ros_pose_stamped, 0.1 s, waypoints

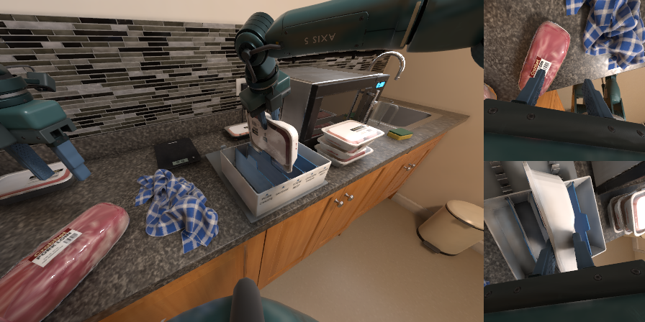R 554 -67 1142, 41 -25 -88, 39 -82 41, 27. L 329 328 1136, 1 0 -100, 0 -100 0, 59. Base. Head 1 37. Camera 117 2 1324, 80 2 -60, 2 -100 0
right_pose: {position: {x: 0.5535, y: -0.0671, z: 1.1418}, orientation: {x: 0.939, y: 0.239, z: 0.172, w: 0.177}}
right_gripper: {position: 0.0272}
left_pose: {position: {x: 0.3288, y: 0.3278, z: 1.1362}, orientation: {x: 1.000, y: -0.001, z: 0.004, w: 0.002}}
left_gripper: {position: 0.0594}
base: {forward: 0.0000, left: 0.0000, turn_left: 0.000}
head: {pan: 0.023, tilt: 0.638}

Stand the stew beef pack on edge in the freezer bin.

right_pose: {position: {x: 0.5600, y: -0.0787, z: 1.1045}, orientation: {x: 0.954, y: 0.234, z: 0.153, w: 0.110}}
right_gripper: {position: 0.0219}
left_pose: {position: {x: 0.3284, y: 0.3278, z: 1.1355}, orientation: {x: 1.000, y: -0.005, z: 0.004, w: 0.002}}
base: {forward: -0.0001, left: 0.0000, turn_left: 0.000}
head: {pan: 0.021, tilt: 0.623}
